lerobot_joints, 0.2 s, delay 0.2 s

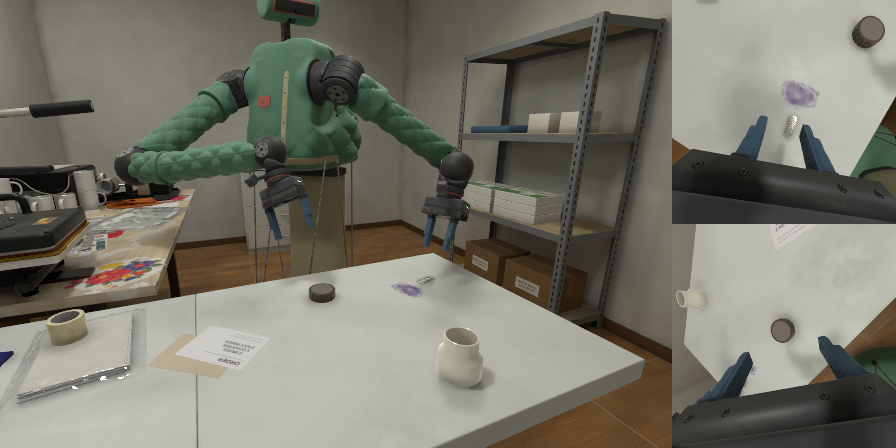R joints 60 6 -87 107 -134 75 -83, 544 328 895, 19 42 -89, 8 -91 -41, 92. L joints -48 36 45 126 -116 72 -27, 357 649 841, 41 -12 -90, -33 -94 -3, 46. Torso joints 750. Camera 1238 801 1134, -86 -44 -26, -45 89 -2
{"right_j1.pos": 60.2, "right_j2.pos": 5.7, "right_j3.pos": -87.2, "right_j4.pos": 106.9, "right_j5.pos": -133.7, "right_j6.pos": 74.8, "right_j7.pos": -82.7, "right_grip.pos": 84, "left_j1.pos": -48.3, "left_j2.pos": 36.5, "left_j3.pos": 44.6, "left_j4.pos": 126.0, "left_j5.pos": -116.3, "left_j6.pos": 72.4, "left_j7.pos": -27.0, "left_grip.pos": 42, "t1.pos": 750.4}

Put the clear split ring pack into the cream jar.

{"right_j1.pos": 62.6, "right_j2.pos": -1.1, "right_j3.pos": -94.9, "right_j4.pos": 100.5, "right_j5.pos": -136.6, "right_j6.pos": 74.8, "right_j7.pos": -93.2, "right_grip.pos": 84, "left_j1.pos": -50.2, "left_j2.pos": 36.8, "left_j3.pos": 41.8, "left_j4.pos": 124.5, "left_j5.pos": -115.4, "left_j6.pos": 72.0, "left_j7.pos": -32.5, "left_grip.pos": 42, "t1.pos": 751.3}
